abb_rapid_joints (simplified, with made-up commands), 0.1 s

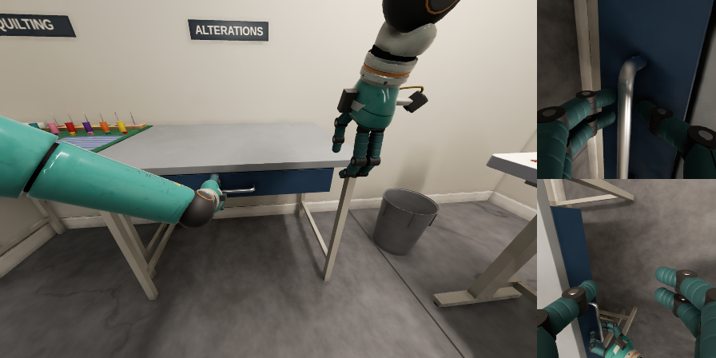R joints 129 63 -125 118 72 -46 -92, 512 -192 856, 35 0 -94, -94 0 -35, 55, tips 0 -37 145, 12 36 146, -12 36 146. L joints 80 26 -102 59 -11 -52 -55, 702 106 677, 92 0 -40, 40 -1 92, 20, tips 0 19 145, 12 -18 147, -12 -18 147. Torso joints 429. Base. Head -6 29. Camera 193 -9 991, 87 -9 -48, -10 -100 0
T_ROB_R: MoveAbsJ [129.4,63.4,-125.4,118.1,71.9,-46.1,-92.1], v10, fine, tool0;
T_ROB_R: g_MoveTo 55.4;
T_ROB_R: Set_thumb [0.0,-36.8,145.5];
T_ROB_R: Set_index [11.5,35.9,146.4];
T_ROB_R: Set_middle [-11.5,35.6,146.4];
T_ROB_L: MoveAbsJ [80.3,26.2,-101.7,59.3,-10.9,-51.5,-55.1], v10, fine, tool0;
T_ROB_L: g_MoveTo 19.8;
T_ROB_L: Set_thumb [0.0,18.6,144.9];
T_ROB_L: Set_index [11.5,-18.2,146.6];
T_ROB_L: Set_middle [-11.5,-18.4,146.7];
Set_torso [429.1];
Set_base [0.0,0.0,0.0];
Set_head [-5.6,28.6];

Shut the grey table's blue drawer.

T_ROB_R: g_MoveTo 60.5;
T_ROB_R: Set_thumb [0.0,-40.8,145.5];
T_ROB_R: Set_index [11.5,39.9,146.4];
T_ROB_R: Set_middle [-11.5,39.6,146.4];
T_ROB_L: MoveAbsJ [80.3,26.5,-101.7,59.9,-10.9,-51.9,-55.2], v30, fine, tool0;
T_ROB_L: g_MoveTo 25.5;
T_ROB_L: Set_thumb [0.0,23.6,145.9];
T_ROB_L: Set_index [11.5,-20.2,146.7];
T_ROB_L: Set_middle [-11.5,-20.4,146.7];
Set_base [0.1,0.0,0.0];
